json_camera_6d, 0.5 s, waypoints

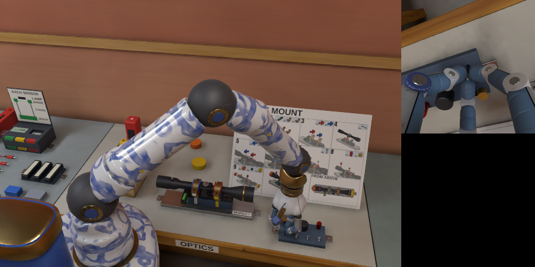R 248 274 1121, 3 82 58, -45 -50 74, 5, tips 0 -10 146, 9 5 146, -9 5 146. Base. Camera 915, -3 -82 -57
{"arm": {"position": [0.248, 0.274, 1.121], "rotation": [-0.892, 0.285, -0.350, -0.450, -0.502, 0.738], "gripper": 0.005, "thumb": [0.000, -0.010, 0.146], "index": [0.009, 0.005, 0.146], "middle": [-0.009, 0.005, 0.146]}, "base": [0.000, 0.000, 0.000]}

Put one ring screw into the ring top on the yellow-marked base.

{"arm": {"position": [0.203, 0.173, 1.078], "rotation": [-0.821, 0.371, -0.435, -0.570, -0.475, 0.671], "gripper": 0.000, "thumb": [0.000, -0.006, 0.143], "index": [0.002, 0.001, 0.142], "middle": [-0.002, 0.000, 0.142]}, "base": [0.000, 0.000, 0.000]}
